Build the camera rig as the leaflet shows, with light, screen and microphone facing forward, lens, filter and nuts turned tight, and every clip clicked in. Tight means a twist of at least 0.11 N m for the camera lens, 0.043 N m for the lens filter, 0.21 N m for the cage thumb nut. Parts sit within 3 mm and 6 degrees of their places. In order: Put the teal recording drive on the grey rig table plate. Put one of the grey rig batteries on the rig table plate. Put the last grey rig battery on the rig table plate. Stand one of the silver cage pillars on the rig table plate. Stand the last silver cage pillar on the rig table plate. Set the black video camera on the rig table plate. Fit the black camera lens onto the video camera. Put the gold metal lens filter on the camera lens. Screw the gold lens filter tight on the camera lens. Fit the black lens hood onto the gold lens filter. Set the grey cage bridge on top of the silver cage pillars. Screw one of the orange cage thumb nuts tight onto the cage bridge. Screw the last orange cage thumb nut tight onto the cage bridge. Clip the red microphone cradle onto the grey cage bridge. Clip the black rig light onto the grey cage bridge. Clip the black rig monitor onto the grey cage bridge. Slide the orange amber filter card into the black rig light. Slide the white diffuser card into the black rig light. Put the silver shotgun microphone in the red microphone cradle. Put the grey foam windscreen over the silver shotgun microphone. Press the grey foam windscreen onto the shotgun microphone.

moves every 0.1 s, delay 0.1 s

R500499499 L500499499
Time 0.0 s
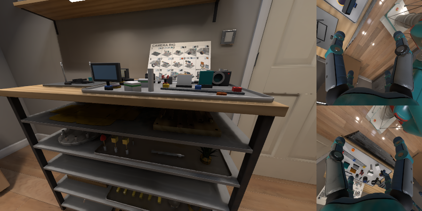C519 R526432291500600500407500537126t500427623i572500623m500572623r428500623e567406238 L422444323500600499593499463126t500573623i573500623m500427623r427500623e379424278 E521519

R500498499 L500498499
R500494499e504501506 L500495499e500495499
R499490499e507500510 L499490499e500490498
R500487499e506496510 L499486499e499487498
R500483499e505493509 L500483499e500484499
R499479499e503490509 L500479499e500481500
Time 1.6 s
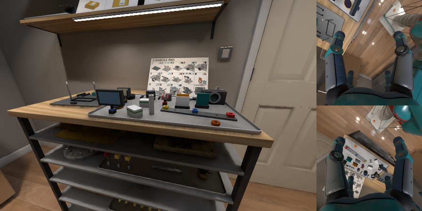C519 R526431291500600500407500537126t500427623i572500623m500572623r428500623e569412245 L422443323500600499593499463126t500573623i573500623m500427623r427500623e380423277 E521519

R500478499e500479499 L500478500e500479500
R500478499e500479499 L500478499e500480500
R500478499e500480499 L500479499e499480500
R499479499e500480500 L500479499e499480500
R499478499e500479500 L500478499e500479500
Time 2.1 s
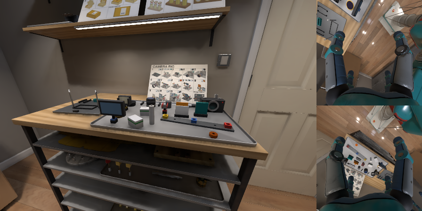C519 R526431291500600500407500537126t500427623i572500623m500572623r428500623e568412244 L423443323500600499593499463126t500573623i573500623m500427623r427500623e380423277 E521519

R500478500e500480500 L500478499e499479500
R500478500e500479500 L500478499e500479500
R500478499e500479499 L500478500e500479500
R500477499e499479499 L500477500e500479500
R500479499e501480500 L499479499e499480500
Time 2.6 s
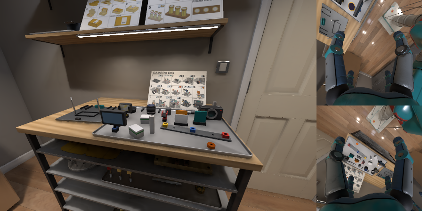C519 R526431291500600500407500537126t500427623i572500623m500572623r428500623e568413244 L423443324500600499593499463126t500573623i573500623m500427623r427500623e380423277 E521519

R500479499e501481501 L499479499e499480500
R500477499e500479500 L500478499e500479500
R500478499e500480500 L500478499e500479500
R500479499e500480500 L500479499e500480500
R500479500e500481500 L500479499e500481500
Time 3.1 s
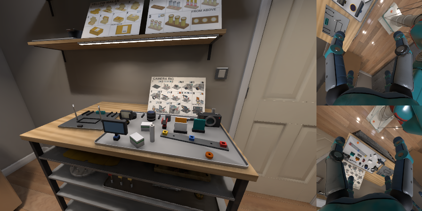C519 R526431291500600500407500537126t500427623i572500623m500572623r428500623e568413244 L423443323500600499593499463126t500573623i573500623m500427623r427500623e380423277 E521519

R499479499e500480500 L500479499e500480500
R499479499e500480500 L500478499e500480500
R500479499e501480500 L500479499e500480500
R500481499e502481501 L499481499e499481500
R500485499e505482501 L499484499e497483500
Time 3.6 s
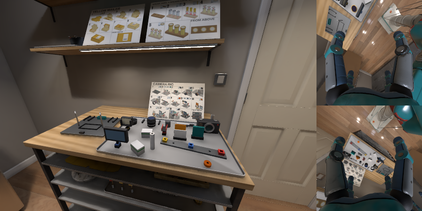C519 R526431291500600500407500537126t500427623i572500623m500572623r428500623e568413244 L423443323500600499593499463126t500573623i573500623m500427623r427500623e380423277 E521519

R500489499e504486501 L500489499e498487500
R500492500e502492500 L500493499e499493500
hold
R499498499
hold
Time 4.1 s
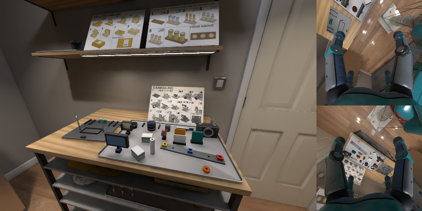C519 R526433291500600500407500537126t500427623i572500623m500572623r428500623e569414244 L423445323500600499593499463126t500573623i573500623m500427623r427500623e379425277 E521519

hold
hold
E490501
E468504
E437507
E405511
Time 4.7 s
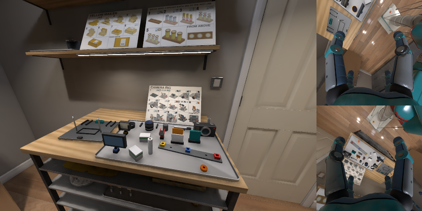C520 R521433293500600500405500530126t500427623i572500623m500572623r428500623e568414249 L416445318500600499595499470126t500573623i573500623m500427623r427500623e376425269 E517520

E377514
E357517
E347518
E348518
E359516
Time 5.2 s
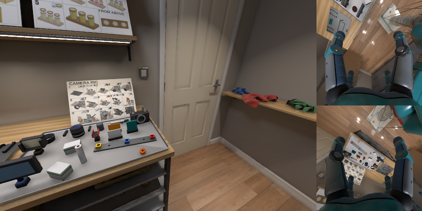C525 R474431292500600500408500462126t500427623i572500623m500572623r428500623e537412289 L377443243501600500593499538126t500573623i573500623m500427623r427500623e378423180 E477524

E381514
E411511
E446507
hold
hold
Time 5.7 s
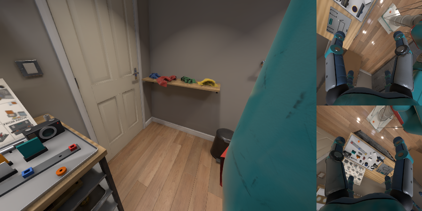C528 R444430270500600500440500420126t500427623i572500623m500572623r428500623e500411300 L386441179501600500560499580126t500573623i573500623m500427623r427500623e420422125 E446528

hold
hold
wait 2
R501500499t500503500i497500500m500497500r503500500
R501502500t500512500i489500500m500489500r511500500
R501502500i488500500m500488500r512500500
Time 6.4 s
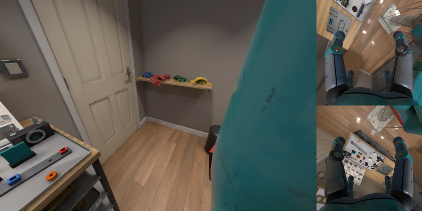C528 R443430269500600500442500419126t500429623i570500624m500570624r430500624e499411301 L387441176501600500558499581126t500573623i573500623m500427623r427500623e422422123 E445528

Rt500510499i489500499m500489499r511500499
Rt500507499i490500499m500490499r510500499
Rt500506500i489500500m500489500r511500500
Rt500505500i488500500m500488500r512500500
Rt500505500i488500500m500488500r512500500
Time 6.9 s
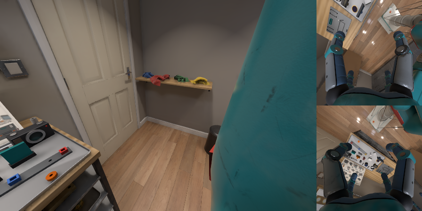C528 R443431269500600500442500419094t500445623i552500623m500552623r448500623e499411301 L387441176501600500558499581126t500573623i573500623m500427623r427500623e422422123 E445528

R501498499t500507500i488500500m500488500r512500500
R501497499t500508500i488500500m500488500r512500500
Rt500509500i488500500m500488500r512500500
Rt500509500i488500500m500488500r512500500
Rt500512500i489500500m500489500r511500500
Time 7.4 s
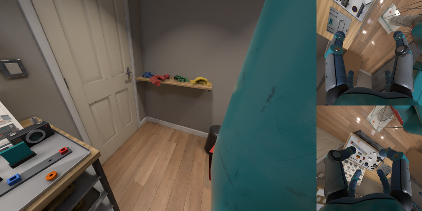C528 R443430269500600500442500419066t500456623i535500623m500535623r465500623e499411301 L387441176501600500558499581126t500573623i573500623m500427623r427500623e422422123 E445528

Rt500512500i495500500m500495500r505500500
Rt500512500i496500500m500496500r504500500
Rt500502500i496500499m500496499r504500499 B501500505
Rt500511496i479500492m500479492r521500492 B503500515
Rt500504500i499500500m500499500r501500500 L500499500 B505500529
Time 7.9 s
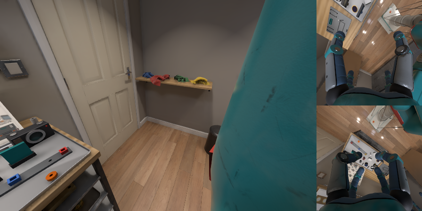C528 R443430269500600500442500419042t500469623i525500623m500525623r475500623e498411301 L387441176501600500558499581126t500573623i573500623m500427623r427500623e422422123 E445528

Rt500513496i486500494m500486494r514500494 L501499498 B507501541
R500499498t500499502i509500503m500509503r491500503 B509502551
B511504558
B512505565
L500499499 B514507568
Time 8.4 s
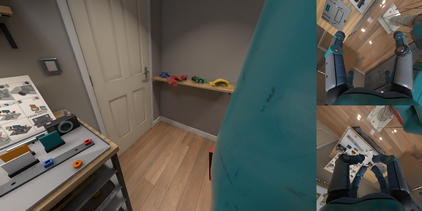C528 R443430269500600500442500419033t500475623i522500622m500522622r478500622e496411301 L387441176501600500558499581126t500573623i573500623m500427623r427500623e424422121 E445528

B515509567
B515512559
B514514557
R500499500 B514515554
B513518547
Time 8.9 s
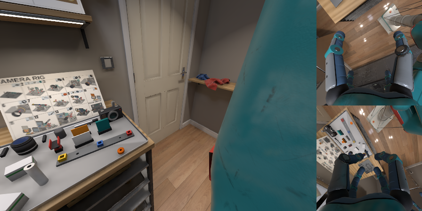C528 R443430269500600500442500419037t500474623i525500623m500525623r475500623e496411301 L387441176501600500558499581126t500573623i573500623m500427623r427500623e424422121 E445528

L500499500 B512520538
B511521530
B510523520
B509524512
B507524502
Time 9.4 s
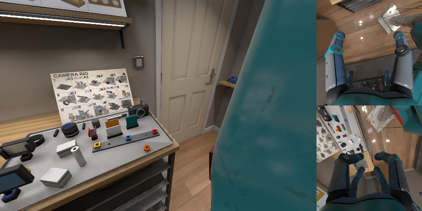C528 R443430269500600500442500419037t500474623i525500623m500525623r475500623e498411301 L387441176501600500558499581126t500573623i573500623m500427623r427500623e422422123 E445528

L501498500 B504525497
B503525508
B502525529
L502499497 B502525547
B503526561
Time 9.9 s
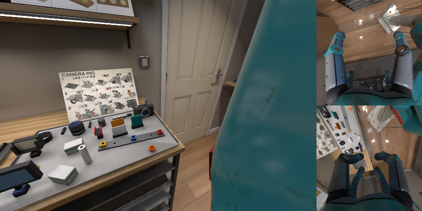C528 R443430269500600500442500419037t500474623i525500623m500525623r475500623e497411300 L387441176501600500558500581126t500573623i573500623m500427623r427500623e424422121 E445528

L500499498 B504527568
B504529563
R500499500 B504530558
B504532557
B503534549
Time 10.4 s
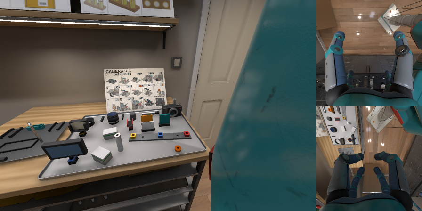C528 R443430269500600500442500419037t500474623i525500623m500525623r475500623e496411300 L387441176501600500558499581126t500573623i573500623m500427623r427500623e424422121 E445528

B503536536
B502538529
B502539513
R501498501 L500499501
hold
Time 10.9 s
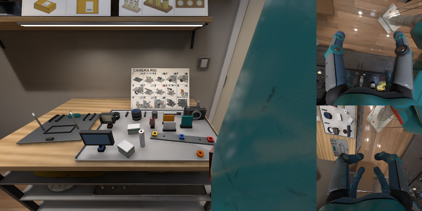C528 R443430269500600500442500419037t500474623i525500623m500525623r475500623e499411300 L387441176501600500558499581126t500573623i573500623m500427623r427500623e422422123 E445528

hold
hold
hold
hold
hold
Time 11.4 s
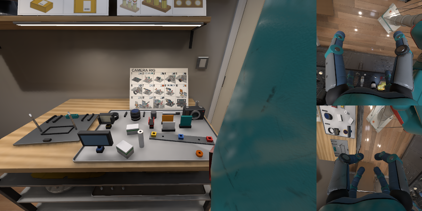C528 R443430269500600500442500419037t500474623i525500623m500525623r475500623e499411300 L387441176501600500558499581126t500573623i573500623m500427623r427500623e421422124 E445528

L500499501
hold
hold
B500500500
R501499500
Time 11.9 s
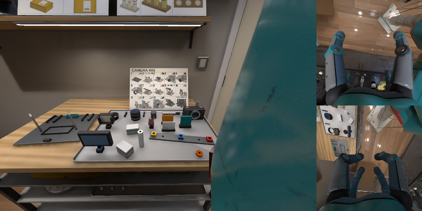C528 R443430269500600500442500419037t500474623i525500623m500525623r475500623e499411300 L387441176501600500558499581126t500573623i573500623m500427623r427500623e421422124 E445528

R499502502
R498503504498499500500 L501499498
R498505505497499499500
R497508508497499499500
R495511512497498499500e495512515
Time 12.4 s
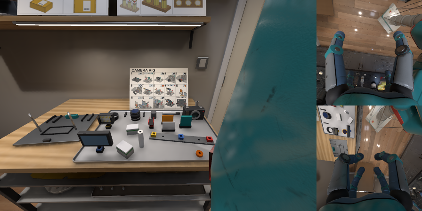C528 R442432271501600497443498418037t500474623i525500623m500525623r475500623e498413303 L387441176501600500558499581126t500573623i573500623m500427623r427500623e421422123 E445528

R493514515496498499500e494515518
R492516517495499499500e494517519 L500499501
R493518518494498499500e495519521
R495521519494498500500e496521524 L502498500
R494523521494499500500e497524525
